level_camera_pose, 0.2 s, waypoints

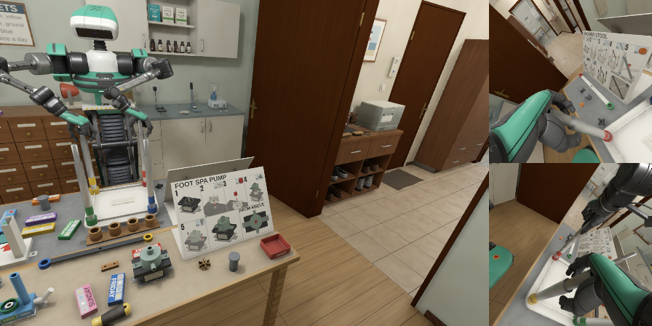R -694 455 1052, 0 100 0, 92 0 39, 41, tips 15 19 124, 24 74 126, 6 75 125, -10 40 66, -22 39 59. L -475 453 1159, 0 100 0, -93 0 -37, 40, tips 15 -19 124, 24 -74 125, 6 -75 125, -10 -40 66, -21 -39 60. Base. Camera 772, 4 44 90, 100 -8 0
R327614513500600500592500539041t500500500i500500500m500500500r500500500l500500500 L381613540500600500407500463040t500500500i500500500m500500500r500500500l500500500 B500500500

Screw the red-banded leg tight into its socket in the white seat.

R326614513500600500592500539041m500501500
